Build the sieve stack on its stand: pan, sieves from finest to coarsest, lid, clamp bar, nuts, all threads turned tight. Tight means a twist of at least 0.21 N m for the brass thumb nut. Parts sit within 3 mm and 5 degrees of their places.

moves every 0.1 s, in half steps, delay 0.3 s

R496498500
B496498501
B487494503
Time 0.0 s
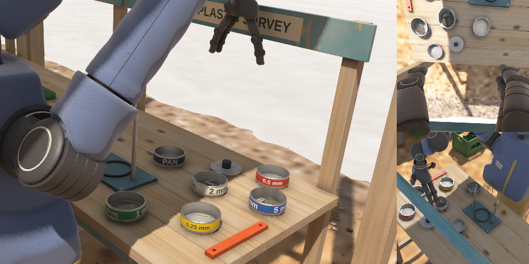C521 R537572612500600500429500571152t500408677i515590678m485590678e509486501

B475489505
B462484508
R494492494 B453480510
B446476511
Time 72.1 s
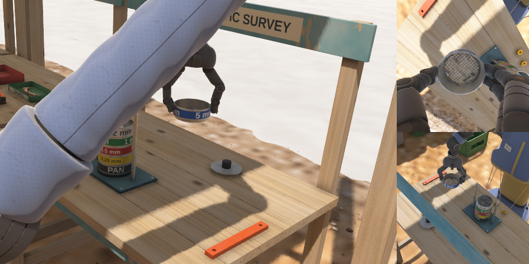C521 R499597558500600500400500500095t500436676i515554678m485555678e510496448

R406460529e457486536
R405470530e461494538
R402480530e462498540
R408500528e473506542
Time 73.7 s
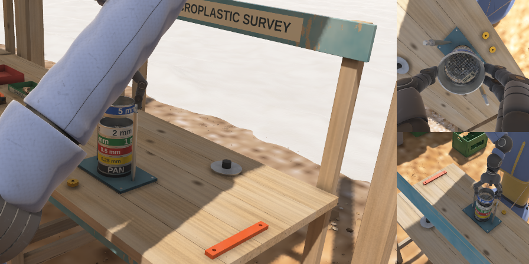C521 R449610575500600500400500500095t500436676i515554678m485555678e493499475

hold
R497498499
hold
hold
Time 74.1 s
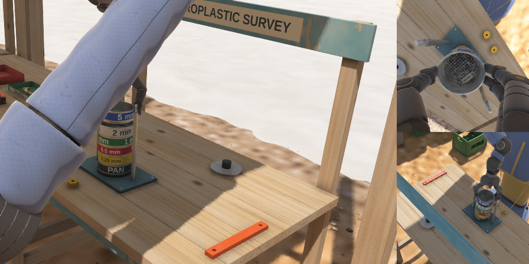C521 R449612575500600500400500500095t500436676i515554678m485555678e494501476

R497502499
R496506498
R496508498
R497508499
R498506501
R497506499
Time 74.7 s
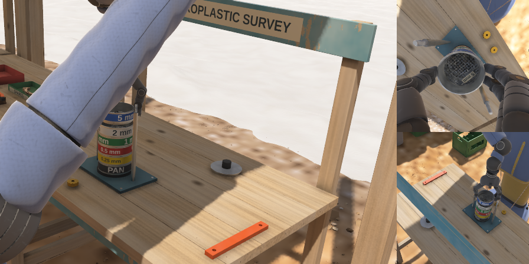C521 R449613575500600500400500500095t500436676i515554678m485555678e495502476

R497506499
R497508499
R497508499
R496506501
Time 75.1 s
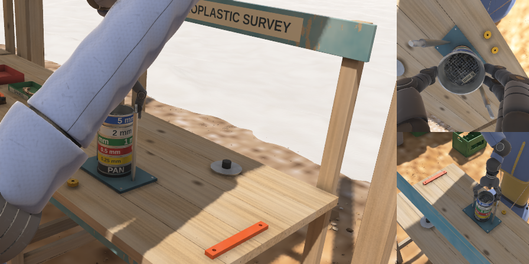C521 R449615575500600500400500500095t500436676i515554678m485555678e496503477

hold
R497500499
hold
hold
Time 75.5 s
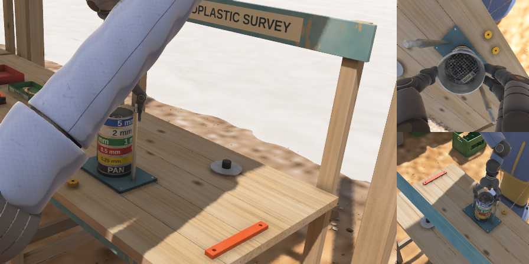C521 R449617575500600500400500500095t500436676i515553678m485555678e496503477

Rt500509500i500492500m500492500
Rt500503500i500497500m500497500
Rt500499500i500501500m500501500
R497498499t500498500i500502500m500502500
Rt500497500i500504500m500504500
Rt500496500i500504500m500504500
Rt500494500i500511500m500510500
Rt500498500
Rt500501500m500506500
hold
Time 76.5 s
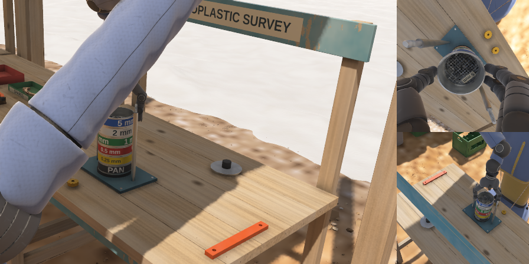C521 R449617575500600500400500500107t500430676i515559678m485561678e496503477

hold
R496494501t500501500
R497486499
R501476502
R508470502
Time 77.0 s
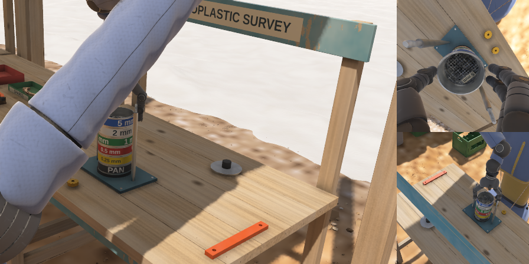C521 R449617575500600500400500500112t500431676i515566678m485566678e496503477

R519468504e495488486
R532468508t500505500i500495500m500495500e497488485
R546466510t500512500i500488500m500488500e501490487
R561468515t500512500i500487500m500488500e505494489
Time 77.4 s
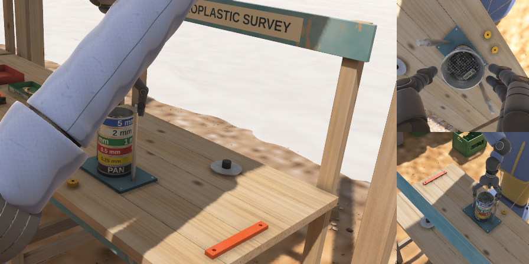C521 R451611575500600500400500500112t500432676i515566678m485566678e495501475

R572476517t500509500i500488500m500488500e509500492
R583486519t500505500i500488500m500488500e512506497
R594502521t500504500i500488500m500488500e518514502
R597518522t500505500i500488500m500488500e522522507
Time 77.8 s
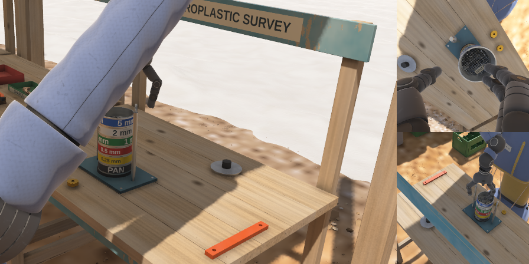C521 R463605578500600500400500500088t500443676i515554678m485554678e495499472

R597532522t500509500i500488500m500488500e525530512
R595538523t500512500i500488500m500488500e527534515
R591548521t500512500i500489500m500489500e529538522
R590554519t500512500i500495500m500495500e530542523
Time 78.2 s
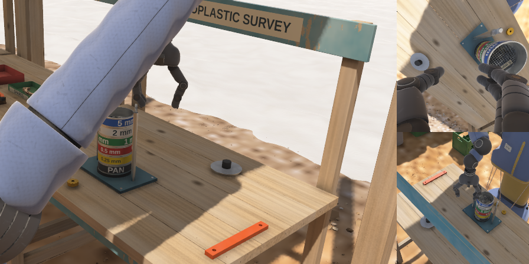C521 R481607582499600500400499500072t500448676i515542678m485542678e498500472

R589562517t500512500i500496500m500496500e531548525
R587564518t500502500e535554527
R587566521t500503499i500494499m500494499e546572529
R586564520t500501500i500499500m500499500e546576529
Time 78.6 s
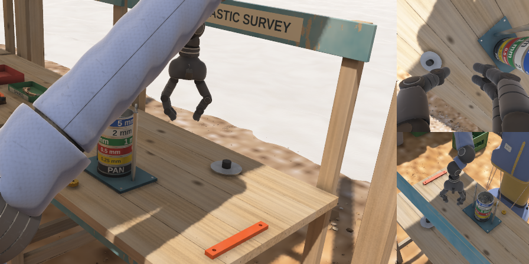C521 R504620587499600499400499500045t500464676i515531678m485531678e504509476

R580562518t500505499i500498499m500498499e533566528
R576556516t500502501i500502501m500502501e525558529
R563548515t500501500i500499500m500499500e528564527
R557544512t500504499i500497499m500497499e527564525
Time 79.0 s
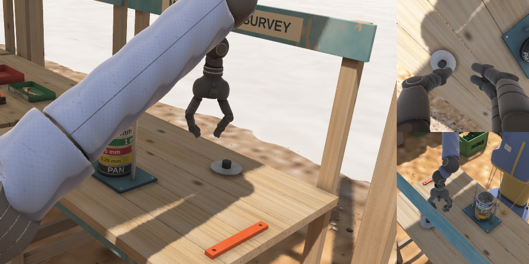C521 R522634591499600500400499500038t500467676i515528678m485528678e512522481

R544534511t500501500i500501500m500501500
R532524508
R519514504
R511508502
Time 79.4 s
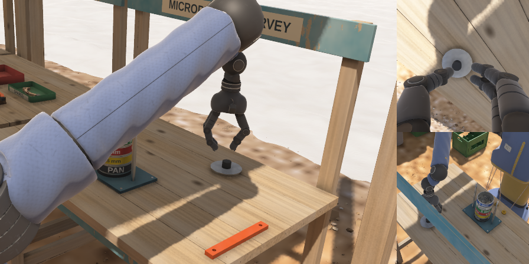C521 R535644594499600500400499500034t500470676i515527677m485527677e517532485

R503502501
hold
hold
hold
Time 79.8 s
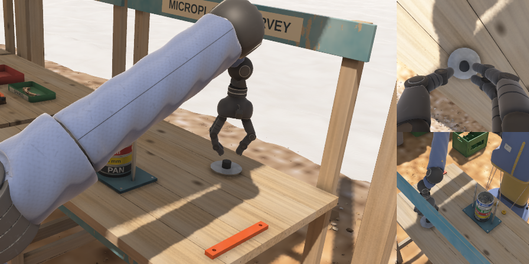C521 R538646594500600500400500500038t500469676i515529678m485529678e517534486

hold
R496502501
R494510499
R494522499
R494530499t500503500i500496500m500496500
R494534499t500504500
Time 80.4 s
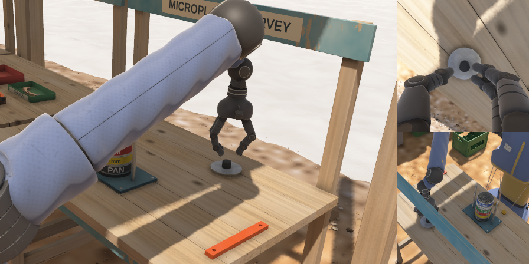C521 R538647594500600500400500500038t500469676i515529678m485529678e517535486

R494530499t500504500i500496500m500495500
R497524499t500504500i500496500m500495500
R497514499t500504500i500496500m500496500
R497506499t500504500i500496500m500496500
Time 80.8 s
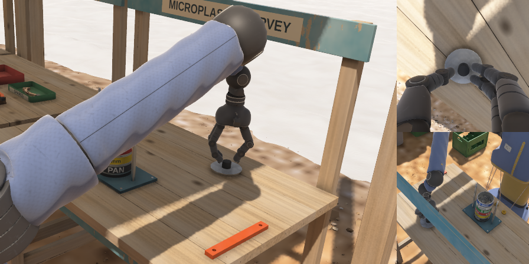C521 R538654594500600500400500500032t500472676i515526678m485526678e519538487

Rt500504500i500496500m500496500
Rt500504500i500496500m500496500
Rt500499500i500496500m500501500
Ri500496500m500501500
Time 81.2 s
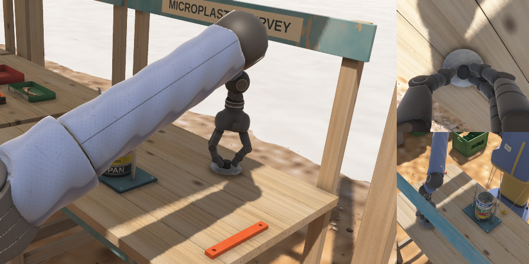C521 R537657594500600500400500500023t500476676i515522678m485522678e520540487

Rt500503499i500499499m500497499
Rt500509497i500497498m500493498
Rt500509498i500498499
Rt500509498i500496499m500493498
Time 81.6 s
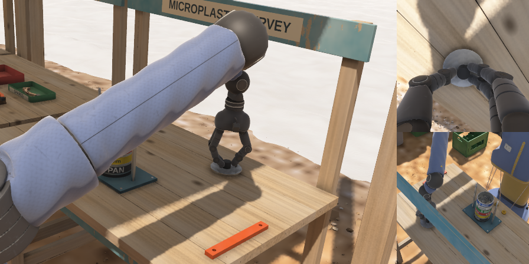C521 R537657594500600500400500500022t500475676i515519678m485522678e520540487

R496492498
R493486497i500495499
R485476496t500507497i500495498
R475468495
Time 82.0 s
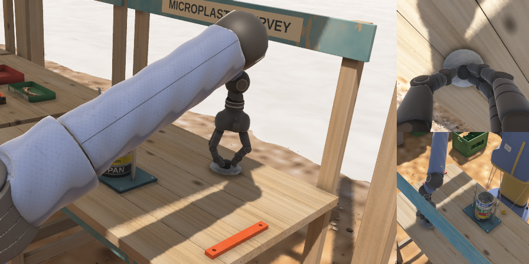C521 R538657594500600500400500500019t500478676i515519678m485521678e520540487

R464458493
R456448491t500509497i500494498m500491497
R444438489t500510497i500493498m500490497e483464492
R435432486498500501500t500511496e479460490
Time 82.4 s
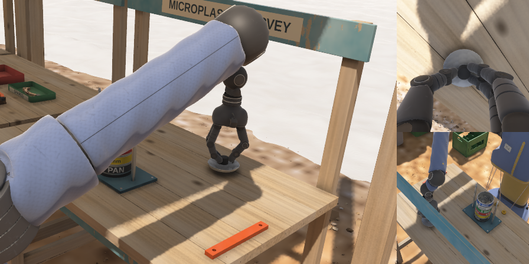C521 R533651593500600500400500500019t500478676i515519677m485521678e520536485

R424424484e479458487
R420422482e481458486
R417422481e477458487
R416420482e475458488
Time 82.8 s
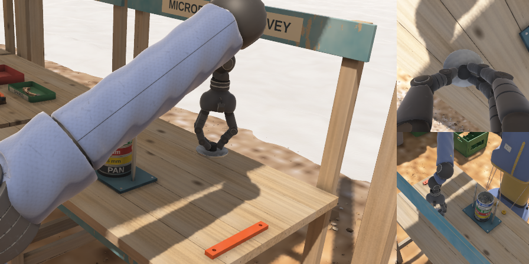C521 R522639591500600500400500500019t500479676i515519677m485521678e517529482

R414420483e473460489
R416422482e467456491
R414422483e449442486
R416422482e447440485
